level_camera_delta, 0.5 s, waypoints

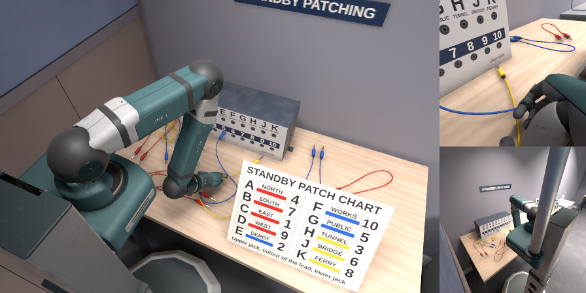R -71 915 648, -5 71 70, 99 11 -4, 17, tips 17 25 106, 17 69 107, 7 43 74. Base. Camera 963, -3 76 65, 100 5 0

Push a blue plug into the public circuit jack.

R494510476495493484501t499500501i500500500m500500501 B501500500
